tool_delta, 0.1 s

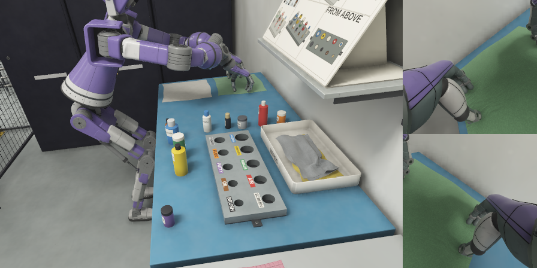R 158 582 1366, 0 100 0, 100 0 7, 47, tips 14 13 125, 21 73 126, 4 79 125, -13 75 122. L 145 582 1555, 0 100 0, -100 0 -7, 47, tips 14 -12 125, 21 -75 125, 4 -74 125, -12 -75 122. Base. Camera 597, -4 52 85, 100 8 0

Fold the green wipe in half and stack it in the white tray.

R499501504500500500489t501511498i500495499m500494499r500496500 L499499505500500500499t501496499i499504500m500501500r500505500 B500500500
